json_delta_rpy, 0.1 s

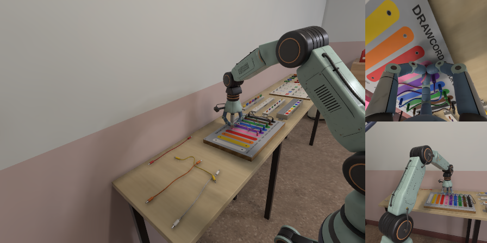R 501 -198 34, 0 0 -100, 49 -87 0, 3, tips 0 -9 133, 8 5 133, -9 5 133. Base. Camera 53 584 495, 66 -62 -42, -72 -69 -9

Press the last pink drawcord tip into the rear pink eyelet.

{"arm": {"position": {"x": 0.2, "y": 0.8, "z": 2.1}, "grip": 0.00, "thumb": {"thumb_x": 0.0, "thumb_y": -13.1, "thumb_z": 7.1}, "index": {"index_x": 16.0, "index_y": 8.9, "index_z": 11.1}, "middle": {"middle_x": -15.9, "middle_y": 8.9, "middle_z": 11.1}}}
